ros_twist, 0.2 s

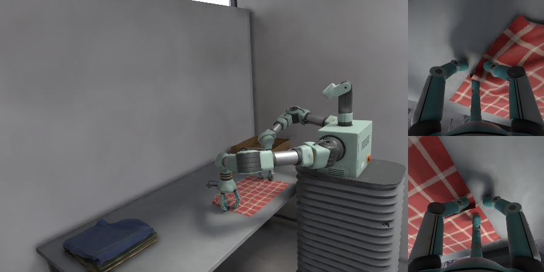R 465 -37 795, 0 0 -100, -86 -52 0, 34, tips 0 -24 146, 20 12 147, -24 15 146. L 452 388 795, 1 0 -100, 88 -48 1, 35, tips 0 25 147, 21 -12 147, -23 -14 146. Base. Camera -369 1459 1492, 64 -73 -24, -76 -64 -8

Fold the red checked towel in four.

right_twist: {linear: {x: 0.000, y: 0.006, z: 0.001}, angular: {x: 0.00, y: 0.00, z: 0.00}}
right_gripper: {position: 0.026}
right_thumb: {thumb_x: 0.000, thumb_y: 0.012, thumb_z: 0.002}
right_index: {index_x: -0.012, index_y: -0.009, index_z: 0.000}
right_middle: {middle_x: 0.011, middle_y: -0.007, middle_z: 0.000}
left_twist: {linear: {x: 0.000, y: -0.006, z: -0.002}, angular: {x: 0.00, y: 0.00, z: 0.00}}
left_gripper: {position: 0.027}
left_thumb: {thumb_x: 0.000, thumb_y: -0.015, thumb_z: -0.003}
left_index: {index_x: -0.011, index_y: 0.008, index_z: 0.000}
left_middle: {middle_x: 0.010, middle_y: 0.007, middle_z: -0.001}
cmd_vel: {linear: {x: 0.000, y: 0.000}, angular: {z: 0.00}}
